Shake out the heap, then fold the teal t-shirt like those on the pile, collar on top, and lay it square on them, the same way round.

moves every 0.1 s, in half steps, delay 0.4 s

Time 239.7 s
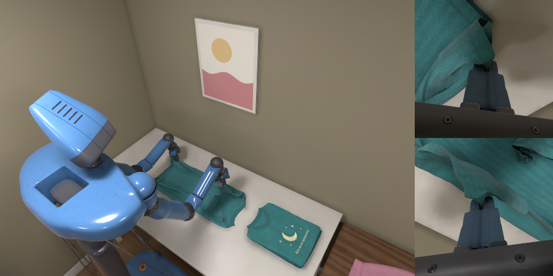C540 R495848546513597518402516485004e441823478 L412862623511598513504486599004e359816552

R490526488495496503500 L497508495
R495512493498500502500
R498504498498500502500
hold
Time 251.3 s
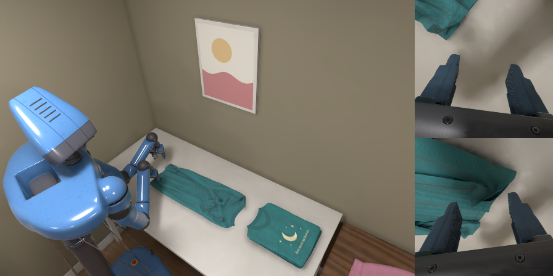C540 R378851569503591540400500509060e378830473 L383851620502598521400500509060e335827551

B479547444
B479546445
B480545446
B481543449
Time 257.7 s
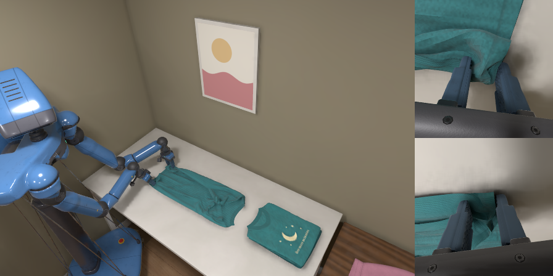C540 R371871578531592523423510563033e315829495 L401872617512599497421511561033e322827585

R500502500500500500497 L500502502500500500497
hold
R500502502500500500497 L500504502502500500497
hold
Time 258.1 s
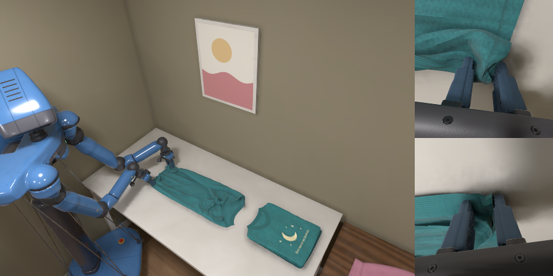C540 R371871578531592523423510564027e315829495 L401872617512599498421511561028e322827585

R500502502500500502497 L498502500500500502497
hold
R500502500500500500497 L500504502500500500497
hold
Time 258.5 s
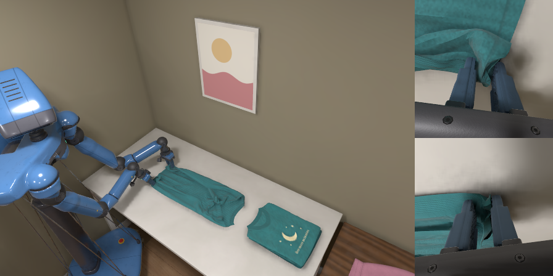C540 R371871577532592523423510564022e315829495 L401872617512599498421511561023e322827585

R498502502500500500497 L500504502502500500497
L500504502
R500504502500500502497 L498504502500500502497
hold
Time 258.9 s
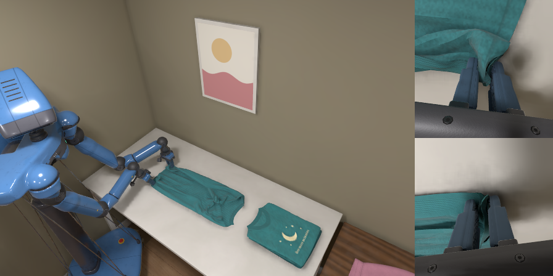C540 R372871577531592523423510564017e315829495 L401872616512599497421511561018e322827585

R500502500500500500497 L500504502502500500497
L500504502502500500500
R500504502502500500497 L500504502500500500497
hold
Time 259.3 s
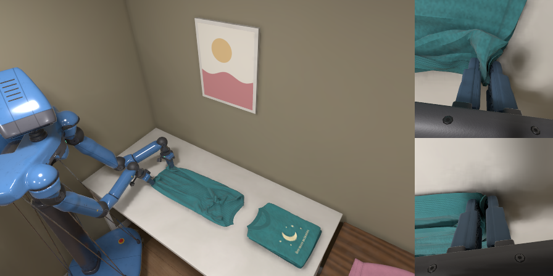C540 R371871578531592523424510564013e315829495 L401872616512599497421511561014e322827585

R500504500
hold
hold
hold
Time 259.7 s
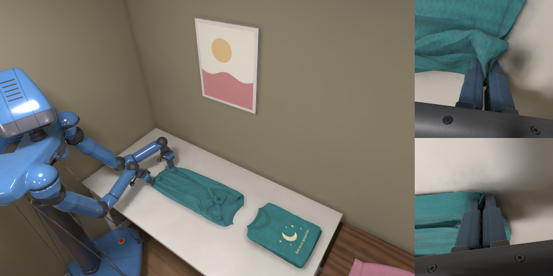C540 R371871578532592523424510564007e315829495 L401871617512599498421511561010e322827585

hold
hold
R500506500
hold
hold
L500506500
hold
hold
hold
L500506502
hold
R500508500
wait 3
L500506502502500502495
L500506502502500502495
L500506500500500502495
hold
hold
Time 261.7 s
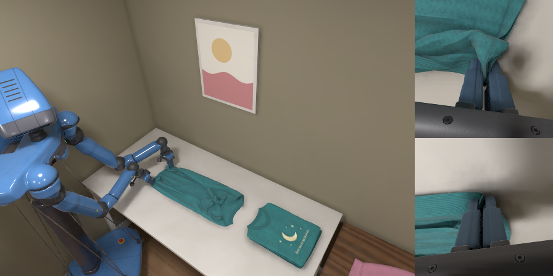C540 R371871578532592524424510564007e315829495 L401872617512599497421511561010e322827585

hold
hold
hold
hold
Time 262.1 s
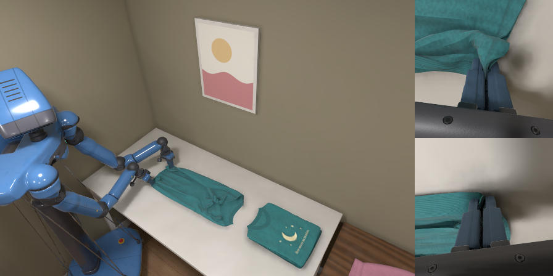C540 R371871578532592524424510564007e315829495 L401872617512599497421511561008e322827585

R500496498500500502500 L500494502504500501500
R500482498501498504500 L502480500508500501500
R504458499507496505495 L506460499512498502500
R505438495509496506500 L509440497514498502500
R508430491511496506500 L513430494516500503500
R514428490513496506500 L518426491516500499500
R520430489514496502500 L524428490514500490500
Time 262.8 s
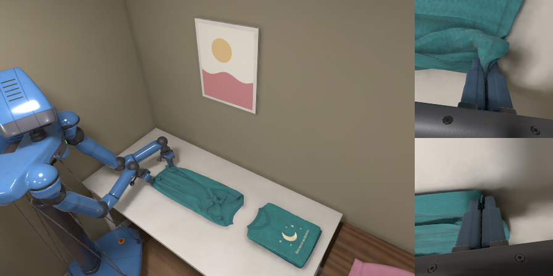C540 R371868577529592525423508563006e315829494 L401869617511599501421508561007e323827585

R524430488514498498500 L530432489512500486500
R531432487516498499500 L537432486511500484500
R535434484516498499500 L541432483511500482500
R536438480517498497500 L542438481511500482500
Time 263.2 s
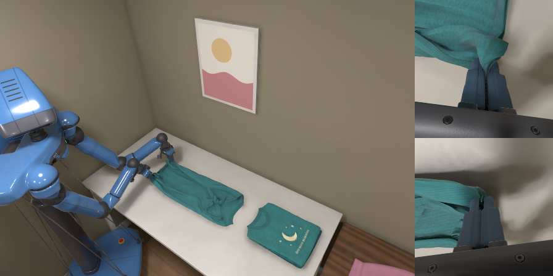C540 R374853575525591534421499561004e318829494 L404853615512598513421502561007e327825583

R535446482515498496500 L541446483509500483500
R529460486511498498500 L533460487506500489500
R520474491506500499500 L522474491505500493500
R509488495 L511488496
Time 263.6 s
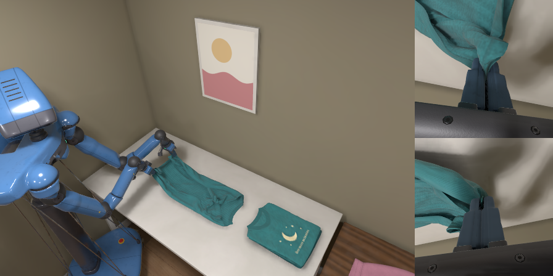C540 R381838572526585545420493559004e322828492 L413839612525595521421507561007e331823581

R502496498 L502496498
hold
hold
L500500500
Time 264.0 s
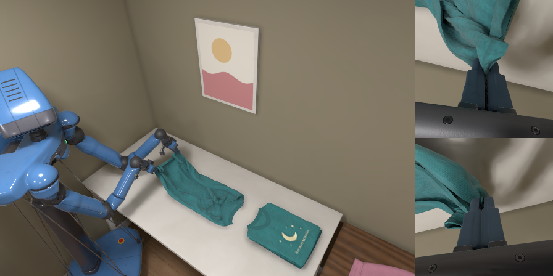C540 R387830569527581551419490558004e325828491 L419831609532591525422510562007e335820579

hold
R498500500
L500500500
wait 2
L500500500
hold
B500499500
B502498500
B506495500
B510491500
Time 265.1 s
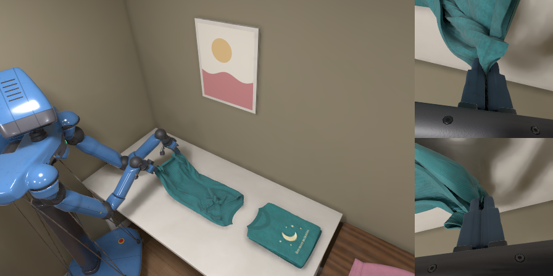C540 R387830569527582551419490558004e325828491 L419831609532591525422510562007e335820579

B514487500
B517483500
B521480500
B524478500
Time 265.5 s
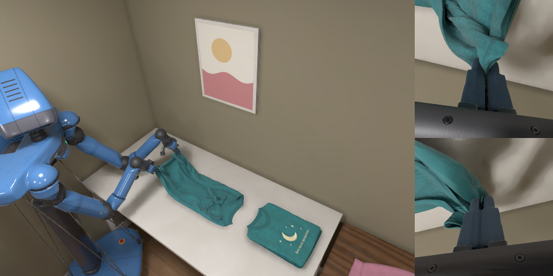C540 R388830568527582551419490558004e326828490 L420831608532591525422510562007e336820578

B526475500
B528473500
R500500498 B531471500
B534469500
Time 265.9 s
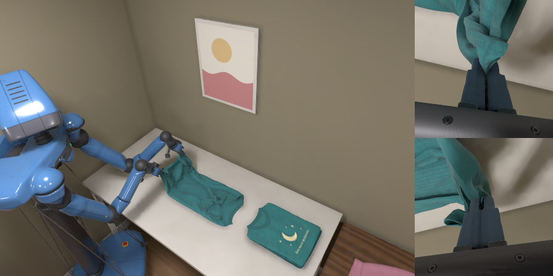C540 R397830561527582551419490558004e335828484 L430831601532591525422510562007e344820572

B535467500
B535467500
B535466500
B536466501
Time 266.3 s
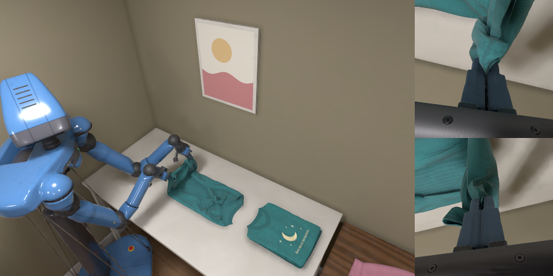C540 R412830551527582551419490558004e348828474 L444831591532591525422510562007e358820562

B536466501
B535468500
B533469500
B532470500
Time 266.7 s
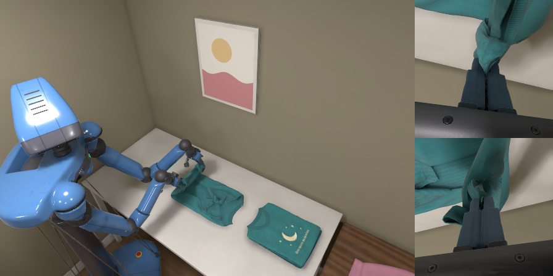C540 R429830538527582551419490558004e366828461 L462831578532591525422510562007e376820549

B530471500
B527474500
B524477500
B521480500
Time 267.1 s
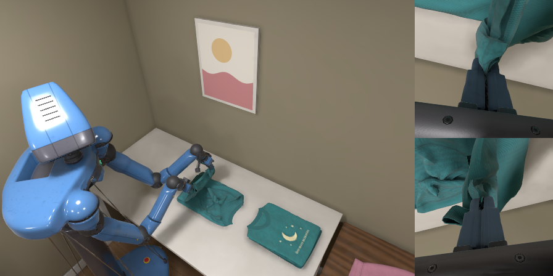C540 R446830526527582551419490558004e383828449 L479831566532591525422510562007e393820537

B518483500
B515486500
B511490500
B507493500
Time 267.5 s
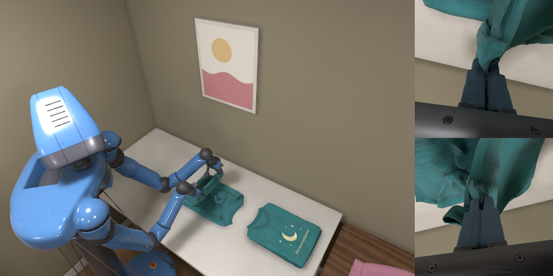C540 R460830516527581551419490558004e397828439 L492831556532591525422510562007e406820527

hold
hold
hold
hold
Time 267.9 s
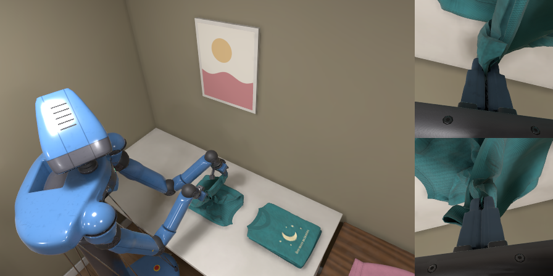C540 R466830511527582551419490558004e404828434 L499831551531591525422510562007e414820522

hold
hold
hold
hold
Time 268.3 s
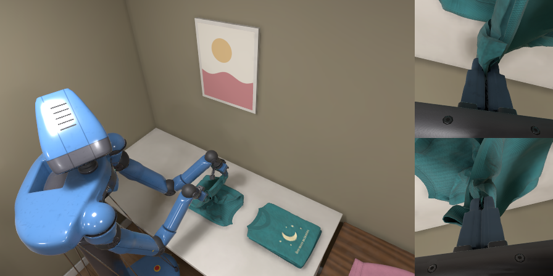C540 R466830511527582551419490558004e405828433 L498831551532591525422510562007e415820521

hold
R505506495498500500500 L505506497
R514514488496500501500 L513514492500500502500
R526526480493500503500 L525526486499500504500
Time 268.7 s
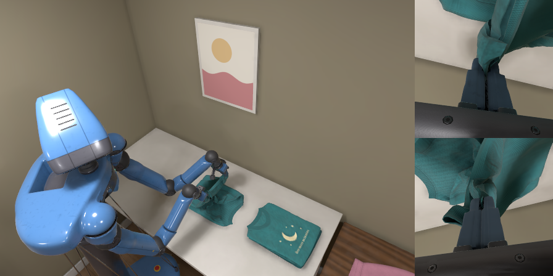C540 R466830511527582551419490558004e405828433 L499831551532591525422510562007e415820521

R533536475491500503500 L534536481499500506500
R535544473489500502500 L534544479497498506500
R533548471488500502500 L534546479497498506500
R531552473488502502500 L530550481499500506500
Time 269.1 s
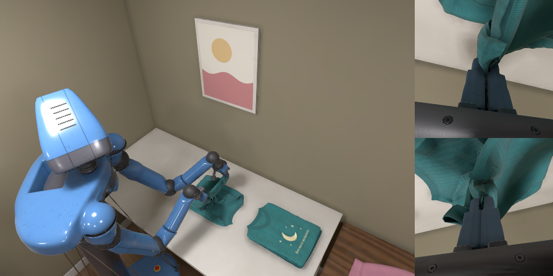C540 R467832510527582550419491558004e405828433 L500833550531592525422509562007e415820521

R528554476488502502500 L527552482499500504500
R526556478488500502500 L525554482499500504500
R524556480489500502500 L523554484501500506500
R519556481489500502500 L518554487501500506500
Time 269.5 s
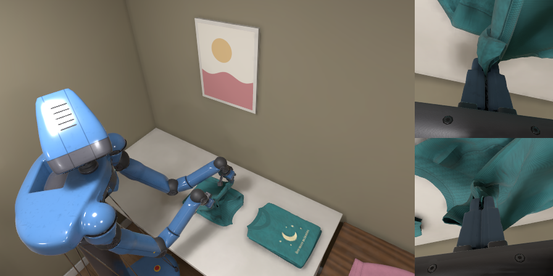C540 R476843504525587542419494559004e408827431 L508843546526594524421506561007e419817519

R517552485491502503500 L516550490501500504500
R512540490493502503500 L511538494502498502500
R505526493494500501500 L505526495
R501514496 L503512496500500500500
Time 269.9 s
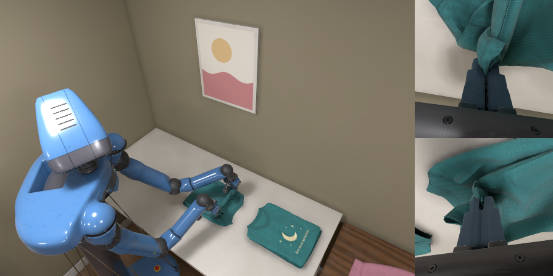C540 R482855499523591535420498560004e409827430 L514856542521595524421502561007e423814517

hold
hold
hold
hold
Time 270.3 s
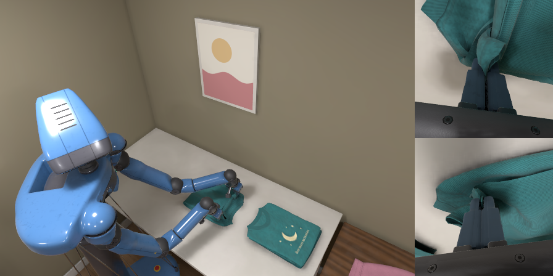C540 R484863497522593530420500560004e410826430 L516863541519595525420500560007e425812516

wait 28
R507504493 L504504499
R516508488 L509510495
R519512485 L511510494
R516510486 L511510494
R510506491 L507506497
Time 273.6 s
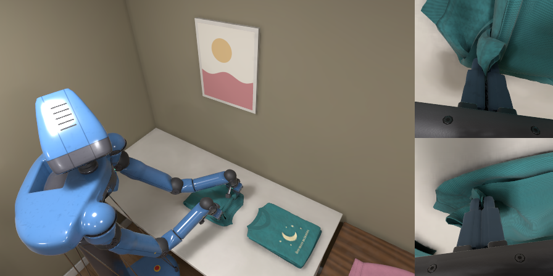C540 R484864497523593530420500560004e410827430 L516864540519595524420500560007e425812516

L502502498
hold
L500500500
hold
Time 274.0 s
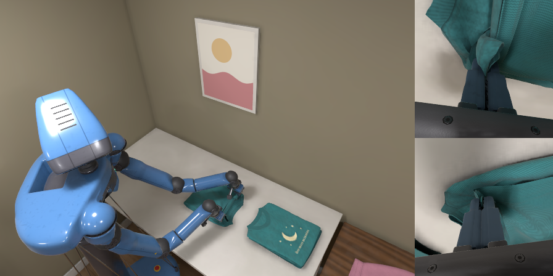C540 R487866494522593530420500560004e412826429 L518866539519595524420500560007e427810516

hold
hold
hold
hold
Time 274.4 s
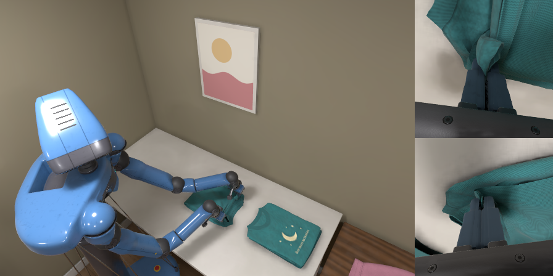C540 R488866494523593530420500560004e412826429 L518866539519595524420500560007e428810516

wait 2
R502500498500500500540 L502500500502500500540
R503500496500500500540 L504498499502500500540
R505498495498500502540 L509498497500500500540
R508498491498500502540 L511498496500500500540
R511496492499500504540 L513498494504500503540
R509496493501498506540 L513496494505500505540
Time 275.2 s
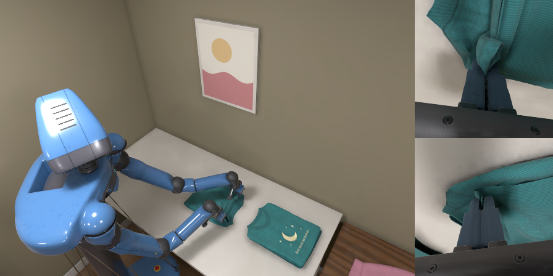C540 R488866494523593530420500560004e412826429 L518866539519595525420500560007e428809516

R507496493505496509500 L511496494505498507500
R507498493506496511500 L509496493507496509500
R507496495505496509500 L507498495507496509500
R503498496503498505500 L505498497
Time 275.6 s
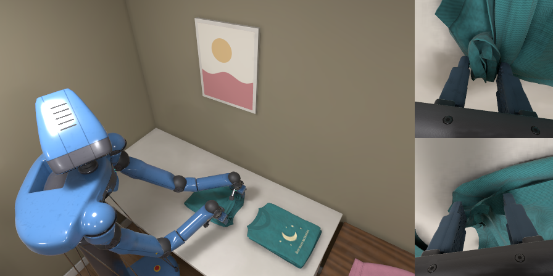C540 R490866492520593529420498560056e414825429 L521866538517595526420498560043e430806515

R500500498 L502498498502500502500
R500500500500500502500
hold
R498498500
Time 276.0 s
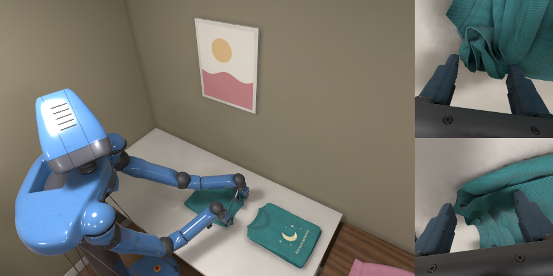C540 R492865491513593533419491558074e417824429 L523865537511595531419490558062e437798514

hold
hold
hold
hold
hold
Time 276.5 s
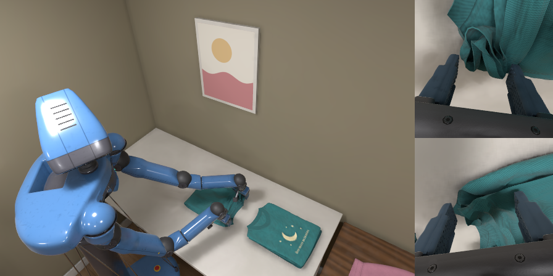C540 R491865491512594533419490558074e418823429 L523865537510594531419489558062e438796513

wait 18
R502502498500500500488 L500500500
R505502497 L502504500
R507504497500498498500 L502506500500498498500
R509508495 L502510498
R507512495 L500514498498500500500
R504514499 L500514498
R500516500 L502514500
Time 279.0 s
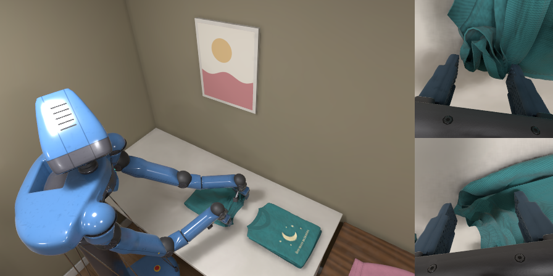C540 R492865491512594533419490558074e418823429 L523866537510594531419489558062e439795513

R500516500 L500516500
R500514500 L498514500
R500508500 L500510500
R500504500
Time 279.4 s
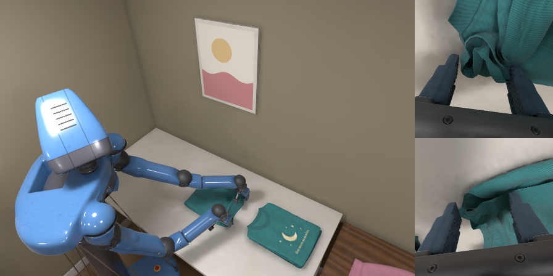C540 R493868490512593533418490557062e418823428 L523868537510595531419490558062e440793514

hold
hold
hold
hold
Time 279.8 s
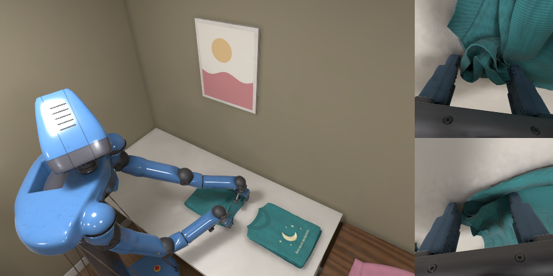C540 R493871490513593534418491557062e418823428 L523870537510595531419490557062e442790514

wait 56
R502502500500500500497 L500510500498500498497
hold
hold
L500510500500500500497
R502502500500500500497
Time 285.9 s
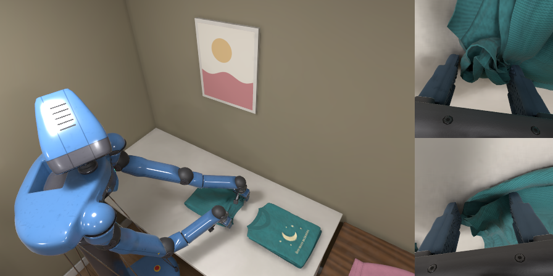C540 R493871490513593534418491557062e418823428 L523870537510595531419490558062e442789514

L500510498498500500497
R502502500500500500497
L502510498498500498497
R502502500500500500497
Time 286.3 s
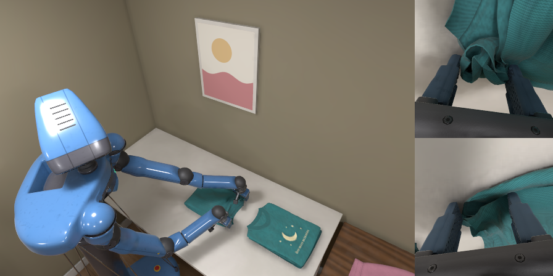C540 R493871490513593534418491557056e418823428 L523870537510594532419489557058e442790514

L500510498498500500497
R502502500500500500497
L502510498498500498497
R502502500498500500497
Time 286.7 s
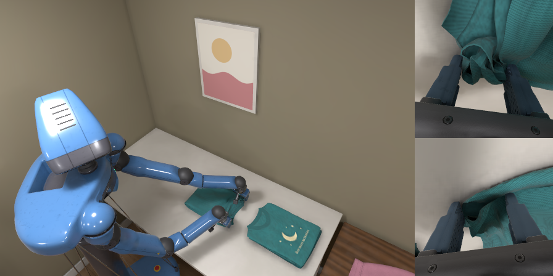C540 R493871490513593534418491557050e418823428 L523870537510594531419490557053e442790514

L500510500498500498497
R502502500500500500497
L502510500498500500497
R502502498500500500497
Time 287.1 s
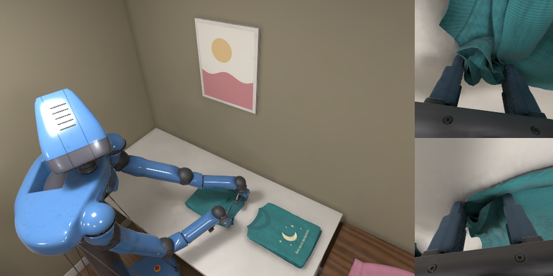C540 R493871490513593534418491557045e418823428 L523870537510594531419490557049e442790514

L500510498498500500497
R502502500500500500497
L502510500498500498497
R502502500500500502497
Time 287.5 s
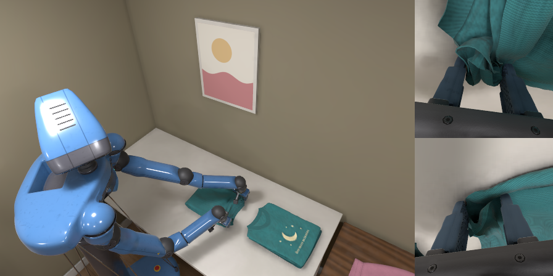C540 R493871490513593534418491557042e418823428 L523870537510594531419490557044e442790514

L500510498500500500497
R502502500500500500497
L502510498498500498497
R502502500498500500497
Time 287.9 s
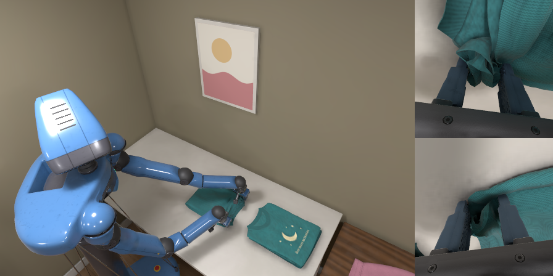C540 R493871490513593534418491557034e418823428 L523870537510595531419490557040e442790514

L500510500498500500497
R502502500500500500497 L500512500
L500512500498500500497
R502504500500500500497
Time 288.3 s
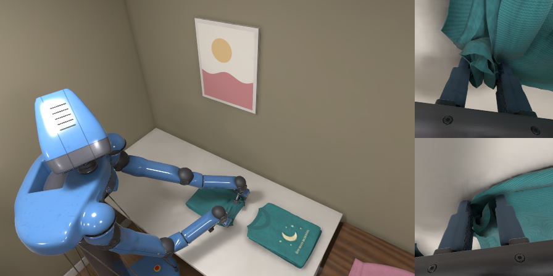C540 R493871490513593534418490557028e418823428 L523870537510594531419490557035e442790514

L500512500500500498497
R502502500500500500497
L502512498498500500497
R504504501500500500497
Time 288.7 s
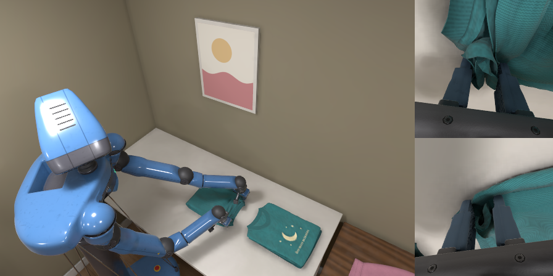C540 R493871490513593534418491557023e418823428 L523870537510595531419490557031e442789514

R504504501 L500512500498500500497
R502502500500500500497
L500512500498500498497
R502504500498500500497
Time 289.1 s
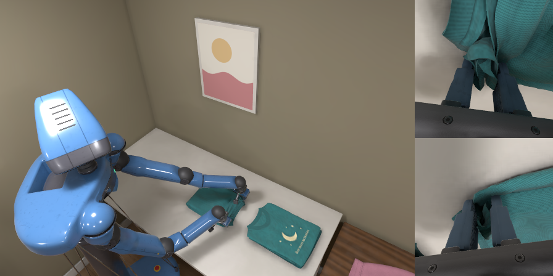C540 R493871490513593534418491557018e418823428 L523870537510594531419490557028e442789514

hold
R502504500500500502497 L500512500500500500500
hold
hold
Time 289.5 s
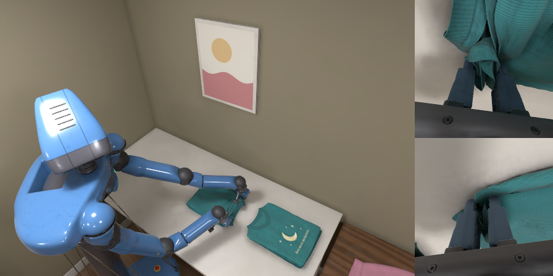C540 R493871490513593534418491557014e418823428 L523870537511595531419490557025e442790514

hold
hold
hold
hold
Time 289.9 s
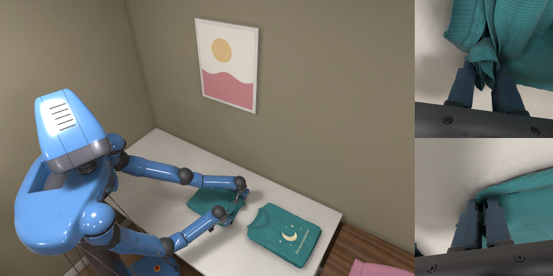C540 R493871490512593534418490557012e418823428 L523870537510594531419490557025e442790514

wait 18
R504504501500500500494 L500512500498500500490
R504504501500500500494 L500512500498500500490
R502502500498500500494 L500512500498500500490
hold
R502504500 L500512500500500500491
L500512500500500500491
L500514500498500500494
L500514500498500500494
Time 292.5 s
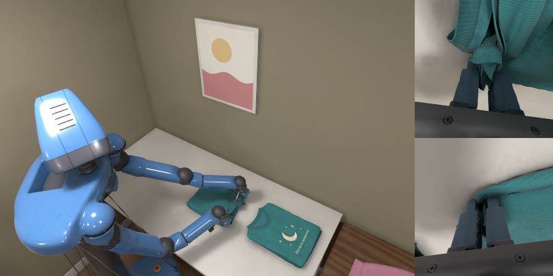C540 R493871490513593533418491557007e418823428 L523870537510595531419490557018e442790514

L500514500500500500494
L500514500500500500494
L500514500498500500494
hold
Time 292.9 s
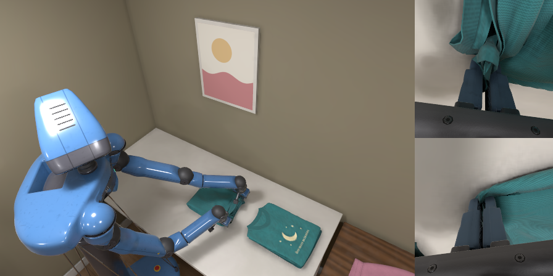C540 R493871490513593533418491557007e418823428 L523870537510595531419490557011e442789514

hold
hold
hold
hold
